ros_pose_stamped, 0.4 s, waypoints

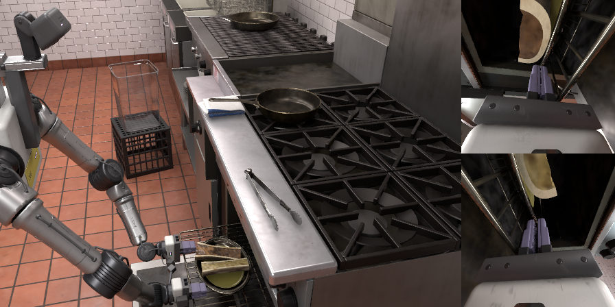R 564 -200 486, 100 -1 -5, 5 0 100, 5. L 565 20 487, 100 -1 -5, -5 0 -100, 0. Base. Camera 411 -1247 1639, 20 84 -50, 97 -23 0
right_pose: {position: {x: 0.5644, y: -0.2000, z: 0.4864}, orientation: {x: 0.515, y: 0.511, z: 0.486, w: 0.488}}
right_gripper: {position: 0.0051}
left_pose: {position: {x: 0.5648, y: 0.0203, z: 0.4870}, orientation: {x: -0.512, y: 0.514, z: -0.488, w: 0.485}}
left_gripper: {position: 0.0001}
base: {forward: 0.0000, left: 0.0000, turn_left: 0.000}

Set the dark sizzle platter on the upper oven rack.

right_pose: {position: {x: 0.5114, y: -0.2004, z: 0.5042}, orientation: {x: 0.515, y: 0.511, z: 0.485, w: 0.488}}
right_gripper: {position: 0.0400}
left_pose: {position: {x: 0.5119, y: 0.0201, z: 0.5049}, orientation: {x: -0.512, y: 0.514, z: -0.488, w: 0.485}}
left_gripper: {position: 0.0400}
base: {forward: 0.0000, left: 0.0002, turn_left: 0.000}
